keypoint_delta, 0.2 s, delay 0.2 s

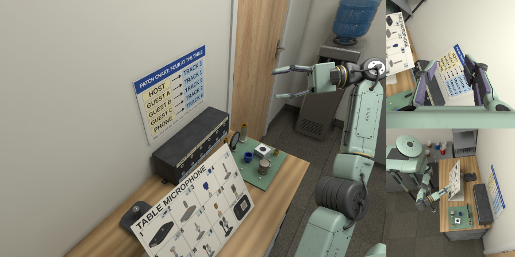R 241 341 604, -99 11 6, -6 -82 57, 60. Base. Camera 828, -4 64 77, 100 6 0

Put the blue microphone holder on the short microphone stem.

R472544532532560508504575521 B500500500
